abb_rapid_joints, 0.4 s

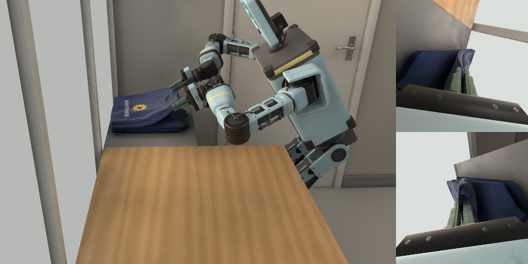R joints 126 37 -100 121 -155 78 2, 608 -119 125, 88 5 -47, -47 -3 -88, 7. L joints 103 32 -74 122 15 -95 169, 595 118 128, 88 5 -46, 46 4 89, 6. Torso joints 322. Base. Camera 610 1840 874, -6 -89 -45, -100 5 3
T_ROB_R: MoveAbsJ [126.1,37.1,-99.8,121.0,-154.7,77.7,2.5], vmax, fine, tool0;
T_ROB_R: g_MoveTo 7.5;
T_ROB_L: MoveAbsJ [103.1,32.2,-74.2,121.9,15.5,-95.4,168.8], vmax, fine, tool0;
T_ROB_L: g_MoveTo 6.2;
Set_torso [321.7];
Set_base [0.0,0.0,0.0];

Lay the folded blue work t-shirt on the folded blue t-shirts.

T_ROB_R: MoveAbsJ [124.4,37.4,-100.8,122.5,-157.8,78.5,4.4], vmax, fine, tool0;
T_ROB_R: g_MoveTo 6.1;
T_ROB_L: MoveAbsJ [98.1,31.7,-72.1,123.1,10.9,-96.3,167.0], vmax, fine, tool0;
T_ROB_L: g_MoveTo 4.8;
